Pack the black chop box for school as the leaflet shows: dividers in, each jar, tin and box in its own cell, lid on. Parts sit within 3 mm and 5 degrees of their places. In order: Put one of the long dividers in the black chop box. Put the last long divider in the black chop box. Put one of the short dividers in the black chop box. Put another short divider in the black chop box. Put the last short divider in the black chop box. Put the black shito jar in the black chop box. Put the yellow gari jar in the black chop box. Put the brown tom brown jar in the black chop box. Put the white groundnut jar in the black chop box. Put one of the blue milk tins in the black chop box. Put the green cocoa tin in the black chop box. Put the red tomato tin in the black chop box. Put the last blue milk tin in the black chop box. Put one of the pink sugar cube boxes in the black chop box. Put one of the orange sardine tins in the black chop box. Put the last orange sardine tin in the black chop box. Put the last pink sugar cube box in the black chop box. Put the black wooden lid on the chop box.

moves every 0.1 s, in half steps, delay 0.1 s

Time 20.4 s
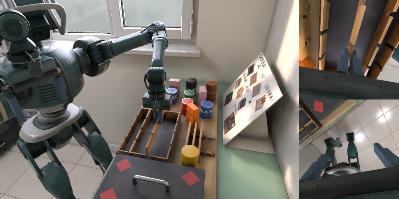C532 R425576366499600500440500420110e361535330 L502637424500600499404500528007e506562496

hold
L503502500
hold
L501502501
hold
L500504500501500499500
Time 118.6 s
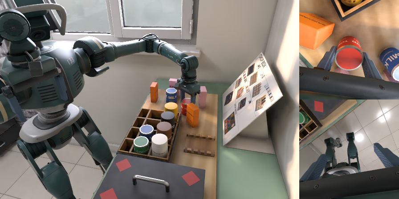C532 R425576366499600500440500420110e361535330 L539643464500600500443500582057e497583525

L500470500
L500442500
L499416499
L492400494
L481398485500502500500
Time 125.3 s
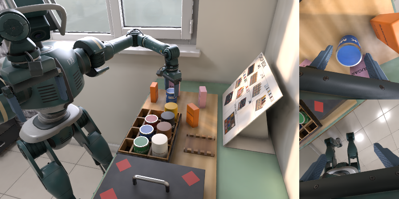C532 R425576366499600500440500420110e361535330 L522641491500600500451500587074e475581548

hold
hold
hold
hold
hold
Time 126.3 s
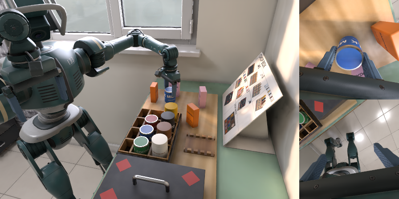C532 R425576366499600500440500420110e361535330 L519638486500600500451500587057e476581547

L455438408
L450458399e559492443
Re499498499 L447478393e563486433
L450492399
L457498409
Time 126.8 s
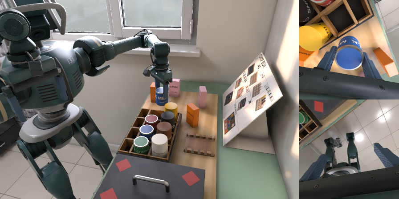C532 R425576366499600500440500420110e361534330 L507626460500600500451500587057e490579534

L466506431
L476514454
L487514477
L495506491
hold
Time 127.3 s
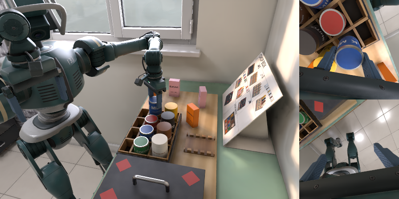C532 R425576366499600500440500420110e361534330 L500628446500600500451500587057e500579521

hold
L500508500499500499500
L500520500
L501536501
L501546501
L500544500
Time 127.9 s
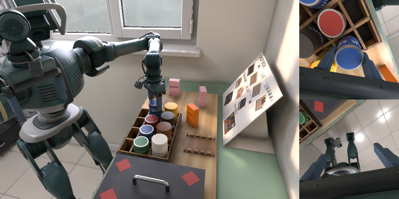C532 R425576366499600500440500420110e361534330 L500634446500600499451501587057e499581521

L500536500
L500524500
L499514501
L499506501
hold
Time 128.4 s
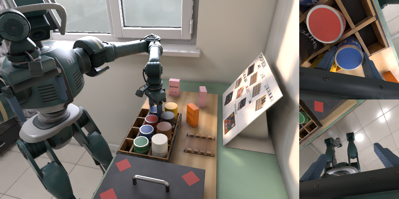C532 R425576366499600501440500420110e361534330 L500641446500600499451501587057e499583521

L500502500
hold
L500498500
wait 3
L500500500500500500510
hold
hold
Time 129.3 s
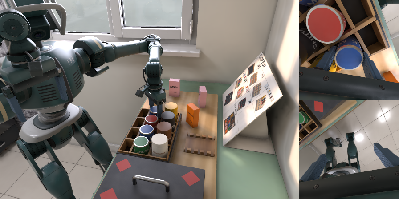C532 R425576366499600501440500420110e361534330 L500641446500600499451501587067e499583521

hold
hold
L500490500
L499474499
L499446499
L500420500500500500477
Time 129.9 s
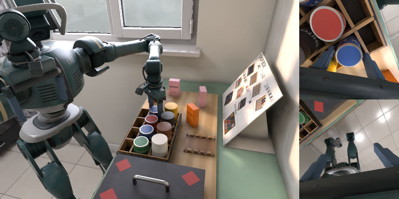C532 R425576366499600500440500420110e361534330 L500637446500600499451501587067e499582521

L506416503
L511432506500496500500
L533460518500484500500
L560484532500472500500
L587498547501460501500
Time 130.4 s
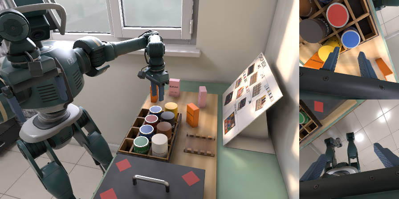C532 R425576366499600501440500420110e361534330 L505621449501600499444501583044e499578522

L607500556501452501500
L617500561500446500500
L619502564501444499500
L619502564501444499500e499494499
L618502563501446499500
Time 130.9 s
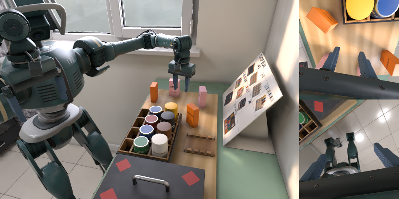C532 R425576366499600500440500420110e361534330 L534621465499600500413500549044e496579527

L612504559500450497500
L600512555500454497500
L576520541500464497500
L549528526501476499500
L525522512
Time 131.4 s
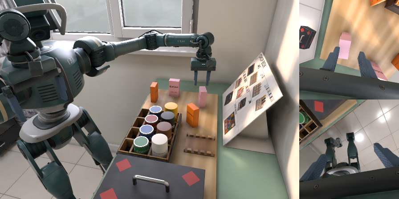C532 R425576366499600500440500420110e361534330 L558624479500600499401500511044e498579523

hold
L503502500
hold
hold
L500510500499498499500
L500522500499496499500
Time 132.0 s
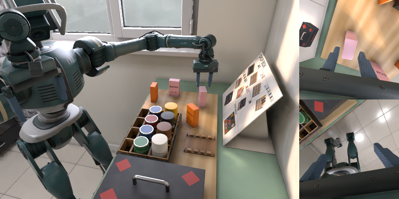C532 R425576366499600500440500420110e361534330 L560626480500600500400500508044e499579521

L500536500
L500544500
L500538500
L500524500500500500475
L500512500
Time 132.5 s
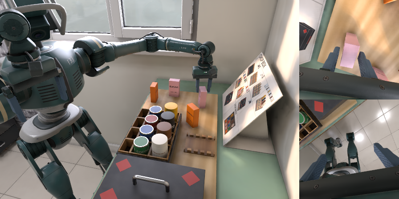C532 R425576366499600500440500420110e361534330 L561635480501600499400501507044e499582522

hold
hold
hold
L497488497
L490472493
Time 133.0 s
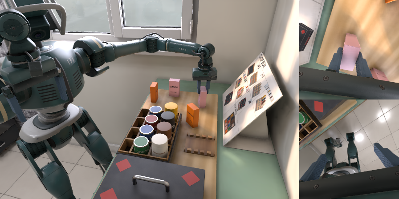C532 R425576366499600500440500420110e361534330 L560636479500600500400500507030e499582522

L474444481500502500500
L455418466500504500500
L435404451500504500500
L423406443500504500500
L416416436500506503500e503474492
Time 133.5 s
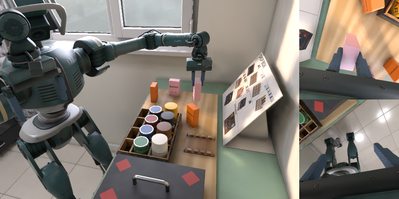C532 R425576366499600500440500420110e361534330 L547616470501600500400501509030e498578523

L408426430500508503500e506474486
L401448425500508503500e509480481
L397470421500508500500
L395488420499508501500
L394496421500508503500
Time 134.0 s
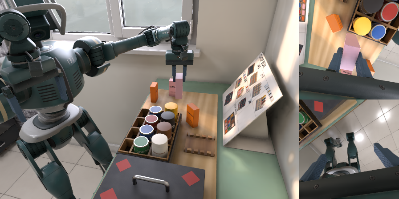C532 R425576366499600500440500420110e361534330 L524604452501600499401501516030e500573519

L393500419500508503500
L393500419499508501500
L393500419499506501500e521480426
L393502419501506501500e520476416
L395514422501508501500e516480409
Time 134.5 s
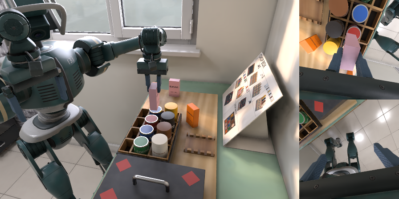C532 R425576366499600500440500420110e361534330 L497604431501600499402501522030e505570505

L404530428499508501500
L424554445499506501500
L445574461
L470568479
L489548491
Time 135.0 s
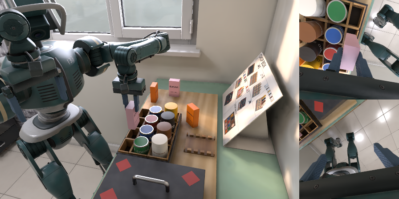C532 R425576366499600500440500420110e361534330 L477616416501600499404501527030e508570484

L497524497
L500510500
hold
hold
L500508500
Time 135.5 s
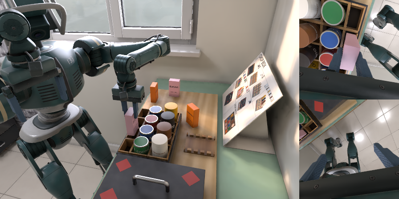C532 R425576366499600500440500420110e361534330 L476621416500600499404501527030e509574483

L501518501499500499500
L500534503
L499546501
L500546500
L501538499
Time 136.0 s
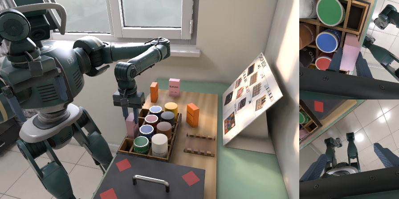C532 R425576366499600501440500420110e361534330 L476629416501600499404501527030e509577483

L500526500
L500516500
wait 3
L500500500
hold
hold
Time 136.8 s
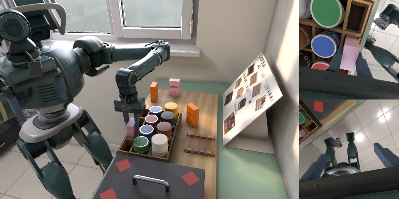C532 R425576366499600501440500420110e361534330 L476634416501600499404501527030e509580483

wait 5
L500500500500500500510
hold
hold
hold
L500498500
L500486500
L500470500
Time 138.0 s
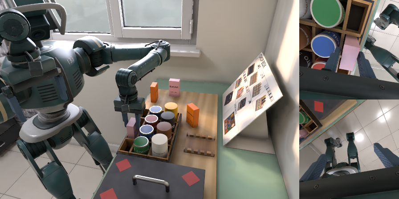C532 R425576366499600500440500420110e361534330 L476634416501600499404501527040e509580483

L500448500
L501436504
L505450514
L510472532500500500504
L516488561
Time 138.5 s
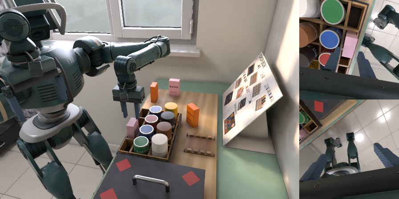C532 R425576366499600501440500420110e361534330 L477622417501600498404501527040e509575484

L525496589
L531502610501500501500
L534502619
L535500623
L533500624
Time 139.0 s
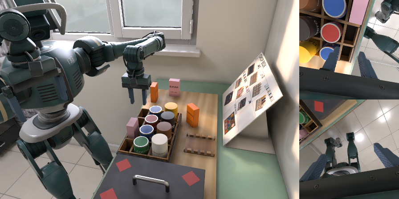C532 R425576366499600501440500420110e361534330 L483621441501600498404501527044e503577513

L533502624
L536502625501500501500
L536500625
L535500623e388512582
Re501500501 L532506614e397516560
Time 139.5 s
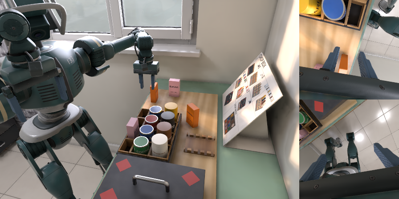C532 R425576366499600501440500420110e361534330 L492621474500600498404500527044e477580546

L530514597e415514541
L521524570
L513528543503498500500
L506516519
hold
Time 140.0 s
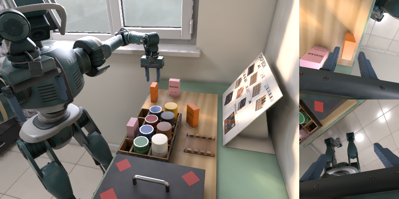C532 R425576366499600501440500420110e361534330 L498626497499600499404500526044e456582557

hold
hold
hold
L503514500
L503528500
L501540501
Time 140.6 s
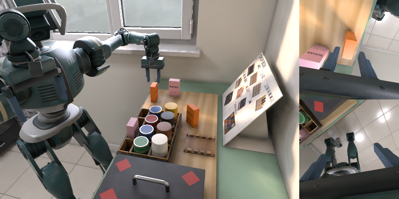C532 R425576366499600501440500420110e361534330 L499628497500600500404500526044e456582557

L499544501499500499500
L499536501
L500522500500500500475
L501510499500500500500
hold
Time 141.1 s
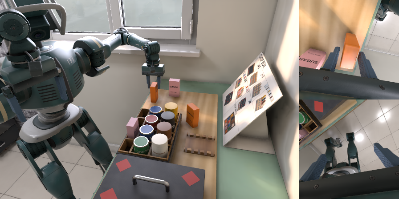C532 R425576366499600500440500420110e361534330 L499636497500600500403500526039e455581558

hold
L499498499
L496488490
L492472474
L486450450
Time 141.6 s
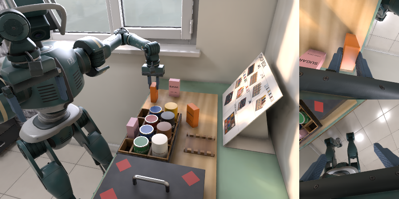C532 R425576366499600500440500420110e361534330 L499635496500600499403500526030e455581557

L480434428
L475434411500502500500
L471446398
L469466390
L470484388
